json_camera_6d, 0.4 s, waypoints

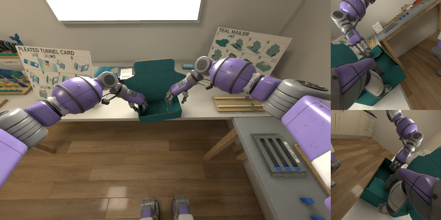R 64 -43 600, -1 59 80, -99 10 -9, 46, tips 15 16 124, 21 76 125, 4 79 125, -12 77 122. L -141 3 612, 1 59 81, -100 4 -2, 3, tips 18 -39 123, 19 -57 125, 4 -56 124, -13 -55 121. Base. Camera 1329, 0 -60 -80
{"right": {"position": [0.064, -0.043, 0.600], "rotation": [0.133, 0.798, -0.588, -0.991, 0.102, -0.085], "gripper": 0.046, "thumb": [0.015, 0.016, 0.124], "index": [0.021, 0.076, 0.125], "middle": [0.004, 0.079, 0.125], "ring": [-0.012, 0.077, 0.122]}, "left": {"position": [-0.141, 0.003, 0.612], "rotation": [0.050, 0.806, -0.589, -0.999, 0.044, -0.024], "gripper": 0.003, "thumb": [0.018, -0.039, 0.123], "index": [0.019, -0.057, 0.125], "middle": [0.004, -0.056, 0.124], "ring": [-0.013, -0.055, 0.121]}, "base": [0.000, 0.000, 0.000]}

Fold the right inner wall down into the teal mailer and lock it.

{"right": {"position": [0.059, -0.033, 0.615], "rotation": [0.132, 0.797, -0.590, -0.991, 0.103, -0.082], "gripper": 0.033, "thumb": [0.015, 0.022, 0.124], "index": [0.021, 0.068, 0.125], "middle": [0.004, 0.071, 0.125], "ring": [-0.012, 0.068, 0.122]}, "left": {"position": [-0.142, 0.010, 0.619], "rotation": [0.053, 0.802, -0.594, -0.999, 0.043, -0.031], "gripper": 0.000, "thumb": [0.020, -0.069, 0.108], "index": [0.020, -0.040, 0.118], "middle": [0.004, -0.048, 0.120], "ring": [-0.012, -0.052, 0.120]}, "base": [0.000, 0.000, 0.000]}
